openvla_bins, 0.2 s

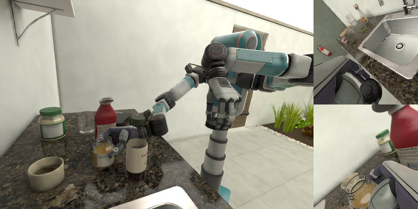R -179 147 486, -48 52 -71, -87 -19 44, 61, tips 14 7 123, 20 83 123, 4 82 123, -13 82 120, -28 79 107. L 180 53 452, -8 96 27, -16 -27 95, 50, tips 16 -13 122, 24 -77 123, 6 -79 123, -8 -29 64, -17 -31 56. Camera 355, 7 -96 -26

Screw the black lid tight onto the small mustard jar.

149 112 147 128 128 128 126 128 128 128 128 128 128 128 128 128 128 128 128 128 128 128 128 128 128 128 128 128 97 128 128 128 128 128 128 128 128 128 128 128 128 128 128 128
